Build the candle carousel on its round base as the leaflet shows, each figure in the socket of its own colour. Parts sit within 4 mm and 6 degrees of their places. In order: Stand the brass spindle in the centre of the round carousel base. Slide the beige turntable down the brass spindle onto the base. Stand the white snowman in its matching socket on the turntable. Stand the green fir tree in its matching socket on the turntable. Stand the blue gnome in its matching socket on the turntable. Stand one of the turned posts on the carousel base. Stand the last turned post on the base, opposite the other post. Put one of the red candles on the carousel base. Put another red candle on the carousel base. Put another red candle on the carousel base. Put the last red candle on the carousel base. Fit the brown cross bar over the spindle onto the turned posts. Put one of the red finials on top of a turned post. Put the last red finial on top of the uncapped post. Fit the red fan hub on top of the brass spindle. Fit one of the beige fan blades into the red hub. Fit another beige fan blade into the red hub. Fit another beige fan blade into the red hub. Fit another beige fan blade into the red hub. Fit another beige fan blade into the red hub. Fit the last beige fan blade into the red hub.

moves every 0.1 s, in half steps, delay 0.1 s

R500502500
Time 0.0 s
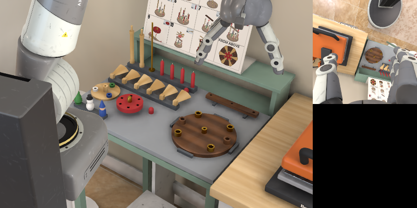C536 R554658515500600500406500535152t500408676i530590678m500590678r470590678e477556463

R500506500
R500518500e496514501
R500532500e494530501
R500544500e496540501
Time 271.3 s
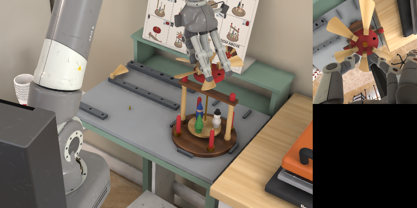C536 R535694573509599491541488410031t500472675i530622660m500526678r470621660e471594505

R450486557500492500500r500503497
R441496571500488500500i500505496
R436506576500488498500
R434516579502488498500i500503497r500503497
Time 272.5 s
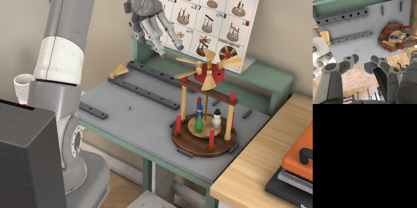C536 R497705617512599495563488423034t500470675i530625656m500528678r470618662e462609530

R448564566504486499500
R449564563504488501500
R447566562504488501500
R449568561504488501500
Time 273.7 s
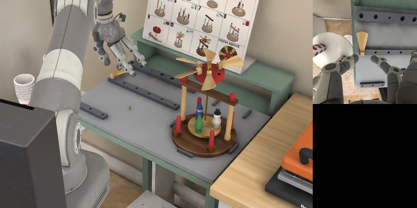C536 R466748653512599502580492441034t500470675i530625656m500528678r470619662e453653557

R500512502
hold
hold
hold
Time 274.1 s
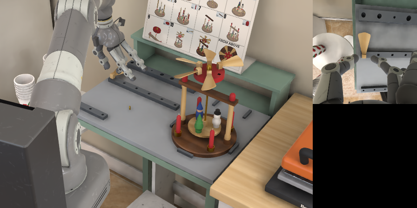C536 R466752654512599503580492441034t500470675i530625656m500528678r470619662e453655558

R500502500500498500500
hold
hold
hold
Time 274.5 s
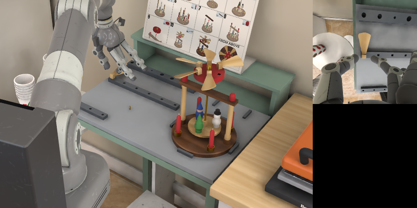C536 R466752654512599503581492442034t500470675i530625656m500528678r470619662e453655558

R500514500t500504500m500495500
R500528500500502500500
R500532500
R500524500t500504500m500495500
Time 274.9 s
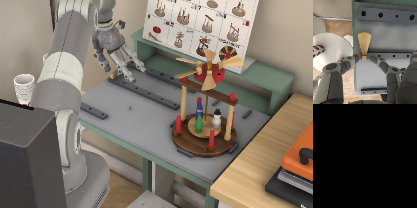C536 R466755654512599503580492441028t500473675i530625656m500524678r470619662e453657558

R500514498m500496500
R500506498t500503500m500495500
Rt500503501m500495500
Rt500503501m500495500
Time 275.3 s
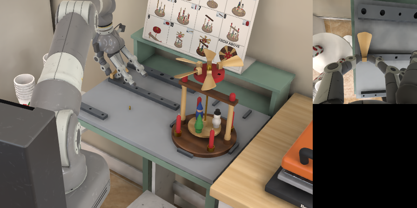C536 R466758654512599503580492441019t500476675i530625656m500519678r470619662e453659559

Rt500504500m500495500
Rt500505500m500495500
Rt500505500m500495500
Rt500501500i500499501m500498499
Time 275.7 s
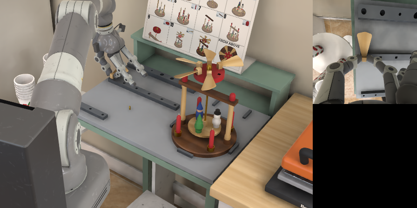C536 R466758654512599503580492441011t500480676i530625656m500514678r470619662e453658559

Rt500503499i500496503m500493497r500504497
Rt500506497i500493506m500489495r500499500
Rt500507497i500493506m500488495r500495504
Rt500508497i500492506m500488495r500492506
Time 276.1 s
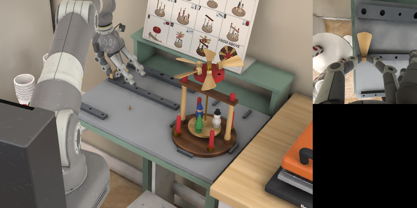C536 R466758654512599503580492441009t500481676i530620660m500513678r470619662e453658559

R500500500i500492506r500492506
R500492500i500492506r500492505
R500482500i500492505r500492505
R504464497500502500500i500492505r500492505
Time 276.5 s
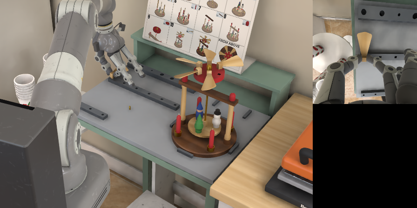C536 R466756654512599503580492441009t500481676i530611667m500513678r470609669e453658558

R509448492500504500500i500492505r500492505
R521434482500512500500i500492505r500493504
R533424469500520500500i500492504r500496502e515424473
R545422458500524498500e518418466
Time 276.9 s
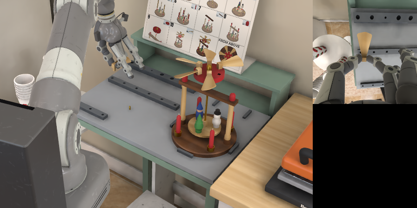C536 R469744651512599503576493436009t500481676i530601673m500513678r470600674e453649556

R550426453500528498500r500498501
R551430451500530498500i500497501r500498501
R555432448500530498500
R557434448500532498500
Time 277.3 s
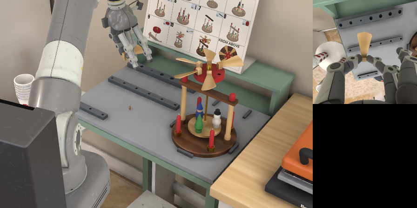C536 R480727641513599501561493421009t500481676i530596676m500513678r470598675e457631548

R559434447500532498500
R556438446500532498500
R558440443499534496500
R560440443499534496500
